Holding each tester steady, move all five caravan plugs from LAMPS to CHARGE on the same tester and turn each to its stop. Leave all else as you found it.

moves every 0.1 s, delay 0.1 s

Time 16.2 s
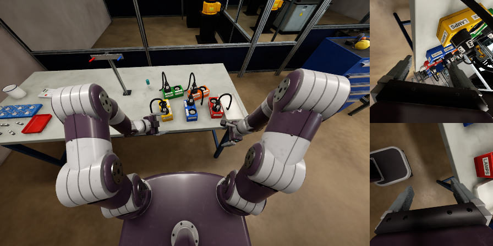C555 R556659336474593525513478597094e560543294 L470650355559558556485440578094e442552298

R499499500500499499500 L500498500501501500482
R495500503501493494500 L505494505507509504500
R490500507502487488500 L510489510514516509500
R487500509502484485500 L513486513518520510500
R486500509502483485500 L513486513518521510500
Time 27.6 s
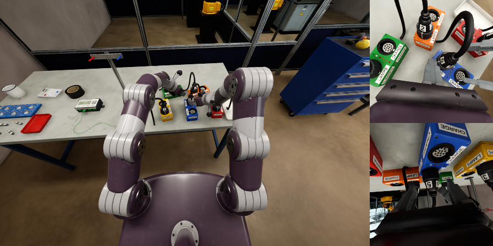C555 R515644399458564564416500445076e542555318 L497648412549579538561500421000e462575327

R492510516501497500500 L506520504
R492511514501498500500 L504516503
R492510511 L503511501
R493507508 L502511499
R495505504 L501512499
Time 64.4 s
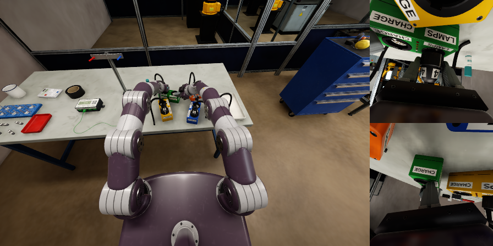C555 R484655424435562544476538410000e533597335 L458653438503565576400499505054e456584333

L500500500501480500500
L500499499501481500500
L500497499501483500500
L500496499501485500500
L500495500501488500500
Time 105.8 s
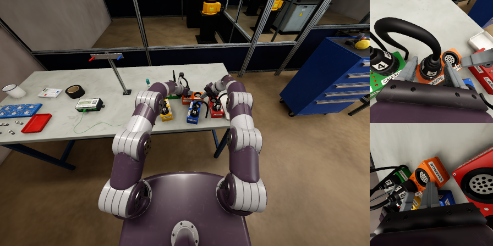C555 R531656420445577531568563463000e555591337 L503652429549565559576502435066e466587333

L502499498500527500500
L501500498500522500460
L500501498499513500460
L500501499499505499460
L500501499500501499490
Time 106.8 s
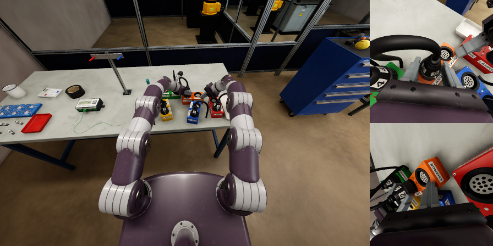C555 R531656420445577531568563463000e555591337 L504652429557564551566502425054e463591335

L499500501499481500500
R500514497 L499500500499482500500
L499499500500483499500
L499497500500484499500
L499496500499486499500
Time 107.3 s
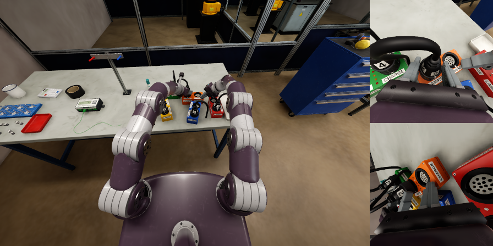C555 R530656420445577531568563463000e555591337 L503651429537564567587502450054e469582330

L499495500499488499500
L499495501500490499500
L499497500500492500500
L500500500500499500500
L500499500500503499500
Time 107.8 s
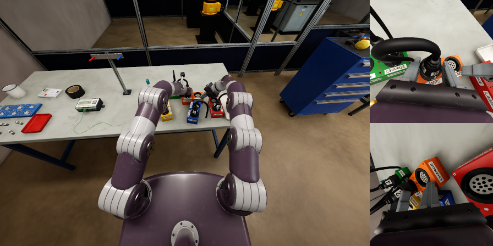C555 R531656420445577531568563463000e555591337 L502650429528564571593502462054e472579329

L501499500500504500500
hold
L500500500
hold
L500498500
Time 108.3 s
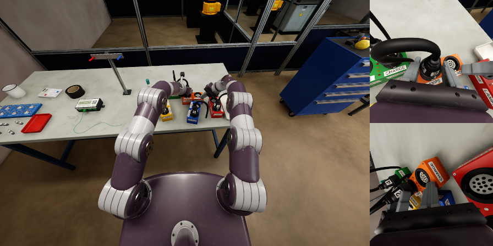C555 R531656420445577531568563463000e555591337 L503650429531564570591502459054e471580329

L500491500500501500500
L500483500500502500500
L501475500500502500500
R500512497 L501472499
R501500497 L500478499
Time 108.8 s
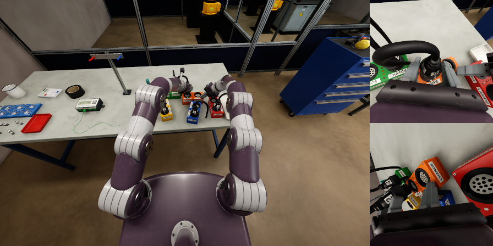C555 R531656420445577531568563463000e555591337 L503642429533564570590501457054e470576328

R503487496 L501489499
R506475496 L504494498
R509468494500500499500 L507493497
R505469496499499499500 L512495497
R500471500498499499500 L517499499
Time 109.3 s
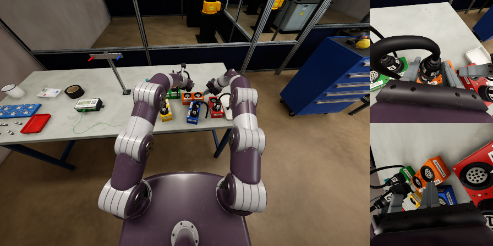C555 R533644418446579529569562462000e556584334 L506636428532564569590502457054e471572325

R499474499498500499500 L517500500
R500474494498500499500 L516500500
R505472483498501499500 L518500499
R510472473 L520501499
R514476466499501500500 L520505498
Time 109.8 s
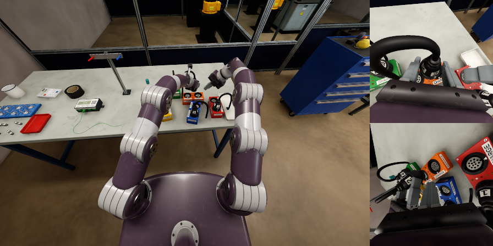C555 R536631412448581528569559459000e556572328 L517637428532565569590502457054e477577326

R514481463 L518509498
R511489463500499500500 L513514499
R506497465502498501500 L507518500
R502503468502498501500 L501518499
R499505474502499501500 L499514499
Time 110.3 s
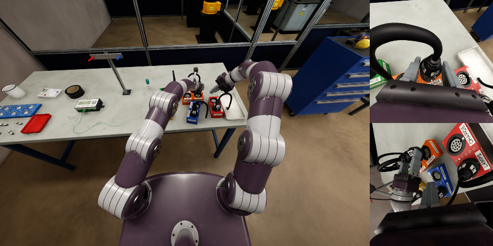C555 R540626394446579529569561461000e558555314 L523645429532564569590502456054e481584327

R499503484 L498508498
hold
R499500498
hold
L499499499
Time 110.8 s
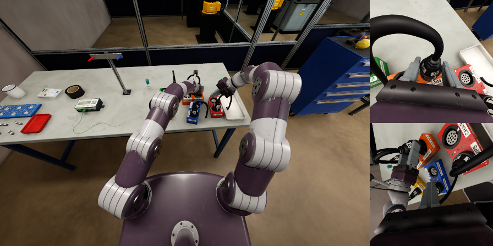C555 R541627390446579530569562462000e558554311 L522648429532565569590502456054e481585328

hold
R498499499 L499499499
hold
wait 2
L500499498
L501499497
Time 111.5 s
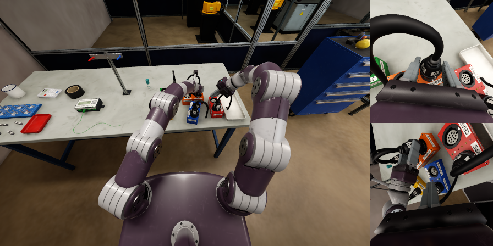C555 R540627390446579530569562462000e558554312 L522648429532565569590502456054e481585328

L501501497
L500503498
L499504499
L499505499
L499505499
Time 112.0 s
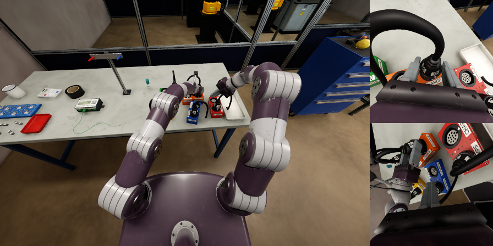C555 R540628390446579530569562462000e558554312 L523650428532565569590502456054e481586328

L499505498
L500503499
L500503499
L500506499
L500508499
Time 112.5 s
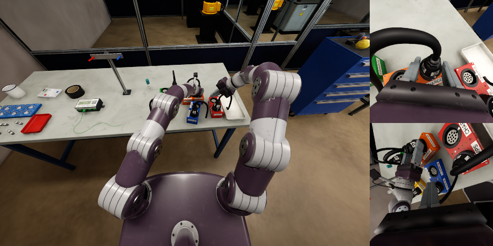C555 R540627390446579530569562462000e558554312 L523651429532564570590502457054e482587329

hold
hold
L500510499499507500500
R499499500 L500510498499514500500
L500510498498519501500
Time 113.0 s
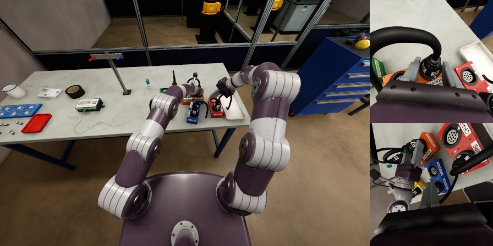C555 R540627391446579530569562462000e558554313 L523651429537563568587502451054e481587330

L500510498498522501500
L499509497499519501500
L498509497499511501500
hold
L498508497
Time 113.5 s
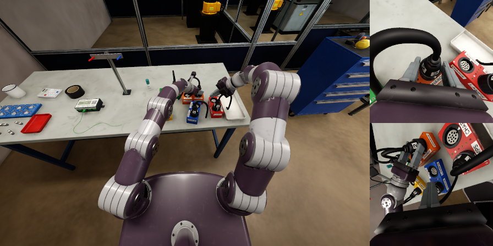C555 R540627391446579530569562462000e558554312 L524652429555563555570501429054e474595333

hold
hold
L499499499500500500500
hold
hold
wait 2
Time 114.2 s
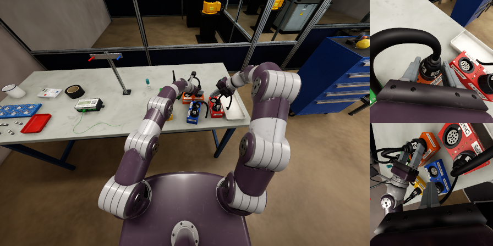C555 R540627390446579530569562462000e558554312 L524652429555563555570501429054e475594333

L499498498
hold
hold
R499499499
L499499498500500500522
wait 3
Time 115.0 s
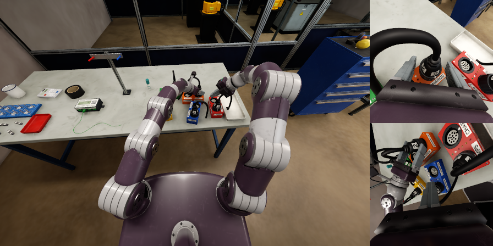C555 R540627390446579530569562462000e558554312 L524652428555563555570501429076e475594333

R499499501501498499500 L496498496
R497498505504494497500 L491497491499501502500
R495497509507491495500 L487494486500501503500
R493497512509488493500 L485490484503503505500
R493497513510487492500 L486488483506505508500
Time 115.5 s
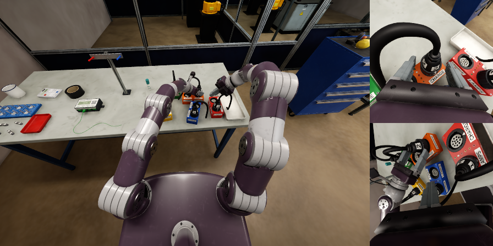C555 R539627393447580530575560473000e557555314 L520650425553565554569504428076e473585330

R494497512510488493500 L489491484509508512500
R495499511509489494500 L492495486511510515500
R495500510508490495500 L493497487513513519500
R496500509507491495540 L492498489514515521460
R497500508507492495540 L491498491514515521460
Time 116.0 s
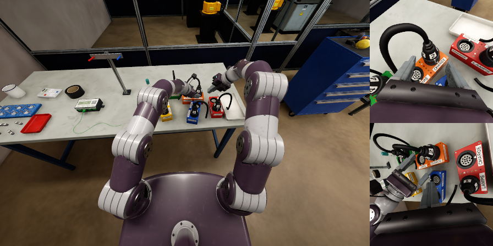C555 R537627400450581531585553498000e555558317 L516647418547567558553531421076e472576325

R497501507507492496540 L489497492514515521460
R497501507507492496536 L487495494513516521464
R497501506507492496500 L486494496513516521500
R497502506507492496500 L484493498513516521500
R497503506506492497500 L483491499512517521500
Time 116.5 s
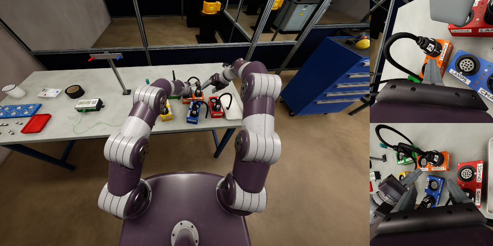C555 R535628404452581534588544520076e554561320 L509644416537568563505567426000e471571320

R497503507506493497500 L482491500511517521500
R497503507507493496500 L482492501512516520500
R497504506507492496500 L484493501512516521500
R498504506507492497500 L486493500511516522500
R498504506506493497500 L488494499511516522500
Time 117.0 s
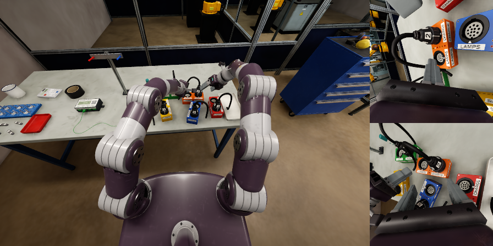C555 R534630409453580536586534537076e554564322 L501640416531567567455573448000e468568317

R498504506506493497500 L489496499511515522500
R498505506506493496500 L490498498510514523500
R498505506506493497500 L493500498509513522500
R498504505505494497500 L495500498508511518500
R499503503504496498500 L497501498507508515500
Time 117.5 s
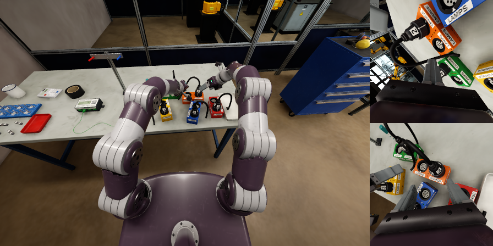C555 R533633412452579538582525551076e553567324 L496639416523566572420555475000e468566316

R498502503504496498500 L497501498506508515500
R498504504504495498500 L497503498507509518500
R497505505505493497500 L496504498509510522500
R497506506506493497500 L496506498510511525500
R497505506506493497500 L498506498510511526500
